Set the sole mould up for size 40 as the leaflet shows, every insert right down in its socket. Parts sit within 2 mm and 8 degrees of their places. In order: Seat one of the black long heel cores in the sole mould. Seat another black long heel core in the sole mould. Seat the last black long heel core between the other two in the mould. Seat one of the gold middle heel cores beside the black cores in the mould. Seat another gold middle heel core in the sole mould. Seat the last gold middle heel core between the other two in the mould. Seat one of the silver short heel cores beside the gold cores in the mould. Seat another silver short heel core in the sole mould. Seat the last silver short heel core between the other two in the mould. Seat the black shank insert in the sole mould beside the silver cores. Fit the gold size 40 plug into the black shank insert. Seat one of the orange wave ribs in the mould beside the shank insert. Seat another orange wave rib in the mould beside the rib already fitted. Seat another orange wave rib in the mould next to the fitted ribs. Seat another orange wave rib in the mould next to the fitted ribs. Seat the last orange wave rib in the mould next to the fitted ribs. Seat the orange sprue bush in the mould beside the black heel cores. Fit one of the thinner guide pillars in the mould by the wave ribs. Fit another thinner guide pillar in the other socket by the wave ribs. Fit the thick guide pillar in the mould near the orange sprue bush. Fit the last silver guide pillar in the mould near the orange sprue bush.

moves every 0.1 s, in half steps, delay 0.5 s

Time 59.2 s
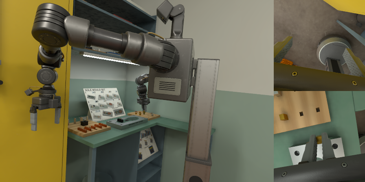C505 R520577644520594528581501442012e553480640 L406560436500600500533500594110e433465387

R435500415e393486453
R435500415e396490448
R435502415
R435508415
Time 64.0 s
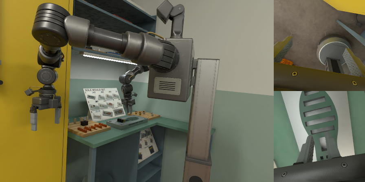C505 R490578617514597519581500442025e519472629 L406560436500600500533500594110e433465387

R539514598491500508500 Le500504500
R541514597491500508500
R542516595491500508500
R539514596492500506500
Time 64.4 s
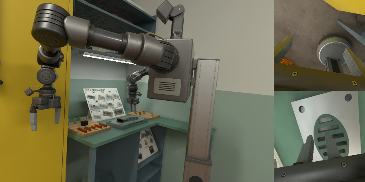C505 R498579636509599513581500442025e540475638 L406560436500600500533500594110e433465387

R538514594492500506500
R527512572495500505500
R518508547497500503500
R509504521
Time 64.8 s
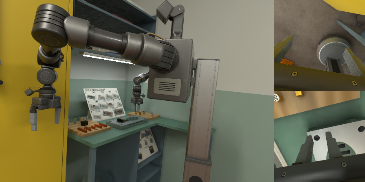C505 R506582656505600507581500442028e552480640 L406560436500600500533500594110e433465387

R502500507499500502500
hold
hold
hold
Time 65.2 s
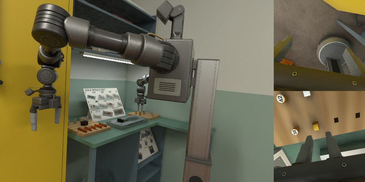C505 R513585674501600501581500442028e553482640 L406560436500600500533500594110e433465387

R500510500
R502520499501500498500
R502524499
R500520500
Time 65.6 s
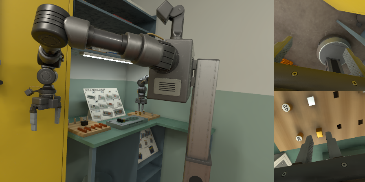C505 R514585676499600500581500442028e553483640 L406560436500600500533500594110e433465387

R500512500
hold
hold
R500500500500500500472
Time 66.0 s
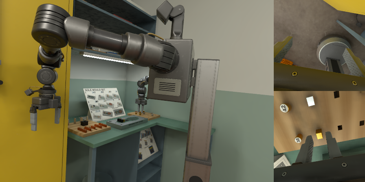C505 R514588676500600500581500442028e552484639 L406560436500600500533500594110e433465387

R500500500
hold
hold
R500498500
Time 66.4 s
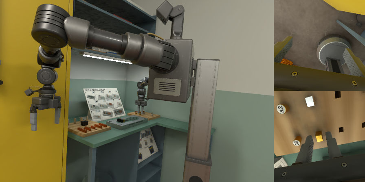C505 R514590676500600500581500442028e551486639 L406560436500600500533500594110e433465387

R500490500e502488499
R500480500e504482501
R500468500
R501460498
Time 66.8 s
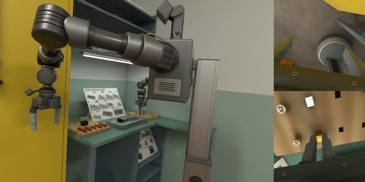C505 R514590676500600500581500442012e551486639 L406560436500600500533500594110e433465387

R496454486
R487452471
R472452444
R462454421
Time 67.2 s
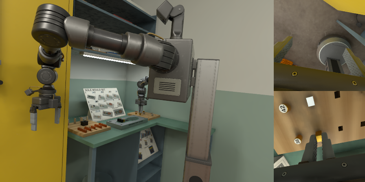C505 R514587676500600500581500442012e551484639 L406560436500600500533500594110e433465387

R456454404
R457454403
R455462402e488480499
R454472404e477482500
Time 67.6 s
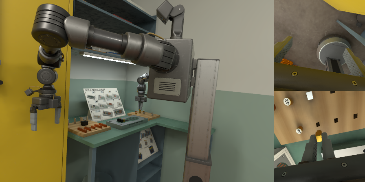C505 R512577671500600500581500442012e556478640 L406560436500600500533500594110e433465387

R456486404e464490496
R454494404e457496496
R455500402e448498494
R455500402e444498492
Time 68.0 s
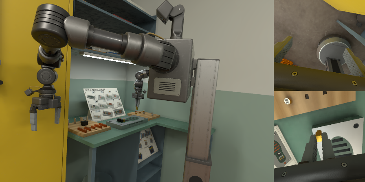C505 R504569655500600501581501442012e558476640 L406560436500600500533500594110e433465387

R456500404e439498489
R454502404e430496484
R456508404
R456518404
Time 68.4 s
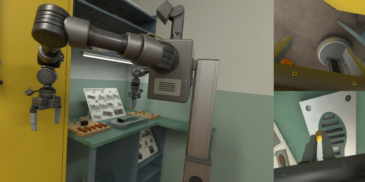C505 R495567636500600501581500442012e552473640 L406560436500600500533500594110e433465387

R454532404
R458546407
R466552428
R480552455
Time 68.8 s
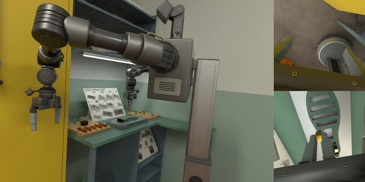C505 R485567614500600500581500442012e535473636 L406560436500600500533500594110e433465387

R491540479
R500526494
R500514500
hold
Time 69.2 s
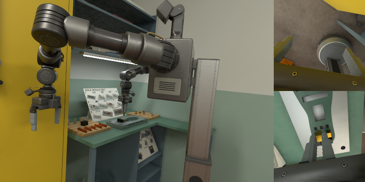C505 R478574598501600500581500442012e522477631 L406560436500600500533500594110e433465387

R500500500
hold
hold
hold
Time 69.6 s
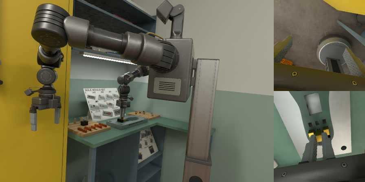C505 R476582594500600500581500442012e516483628 L406560436500600500533500594110e433465387

hold
R502498501
hold
hold
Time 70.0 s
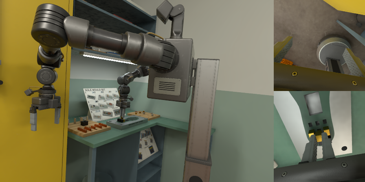C505 R476582594500600500581500442012e516483628 L406560436500600500533500594110e433465387

hold
R500502500
R500504500
R501506498
R501508498
R500510500
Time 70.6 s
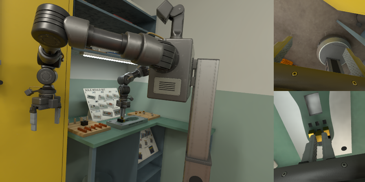C505 R476582594500600500581500442012e516483628 L406560436500600500533500594110e433465387

R500512500e498502499
R500510500e498500499
R500506500e498498499
R500502500500500500510
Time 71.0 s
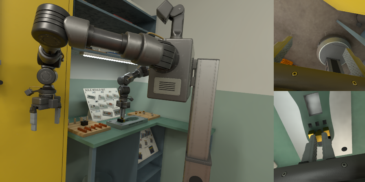C505 R476583594500600500581500442012e516483628 L406560436500600500533500594110e433465387

R500502500500500500508
hold
hold
hold
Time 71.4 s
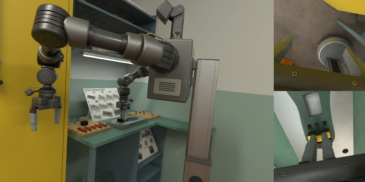C505 R476585594500600500581500442012e516484628 L406560436500600500533500594110e433465387

hold
hold
hold
R509490511
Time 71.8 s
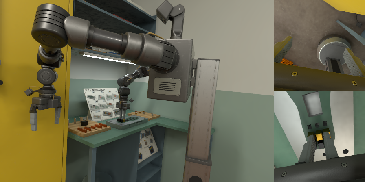C505 R476585594500600500581500442020e516484627 L406560436500600500533500594110e433465387

R522480525
R544474550
R563476572500500500503
R572484585
R574494585500500500504
R572500585
R570500584e594492520
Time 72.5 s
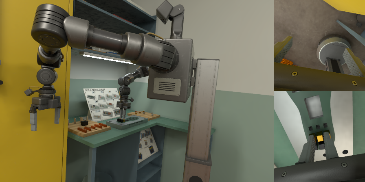C505 R477583596500600500581500442020e518483629 L405560436500600500533500594110e433465387

R572500585e591492515
R572500585500500500503e588494511
R574502585e588498506
R572502585e580498502
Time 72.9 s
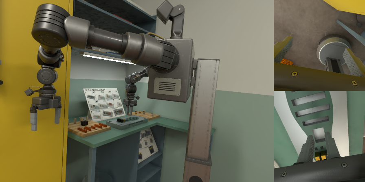C505 R491580611500600500581500442024e537480637 L406560436500600500533500594110e433465387

R572508585e573500498
R572510585e563500497
R572512585
R572512585
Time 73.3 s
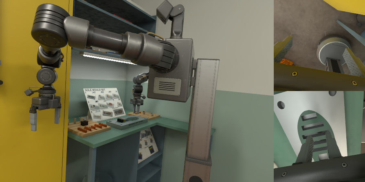C505 R505580628500600500581500442027e555479640 L406560436500600500533500594110e433465387

R572512585
R572512585
R572512585
R568510582
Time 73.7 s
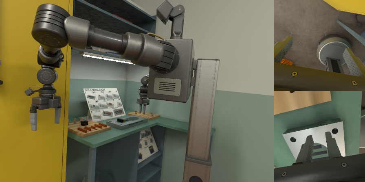C505 R519581645500600499581500442027e570479640 L406560436500600500533500594110e433465387

R553508563
R534504541
R515502519502500501500
hold
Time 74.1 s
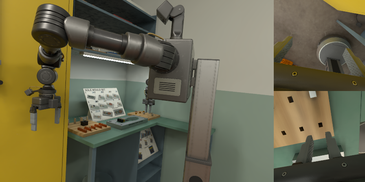C505 R535584664500600499581500442027e579480639 L406560436500600500533500594110e433465387

hold
hold
R500500500
R500502500
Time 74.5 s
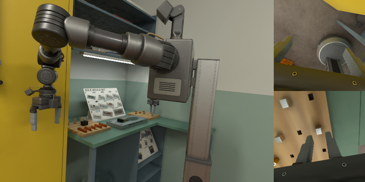C505 R544586675500600499581500442027e580481639 L406560436500600500533500594110e433465387

R500512500
R500524500
R500530500
R500526500
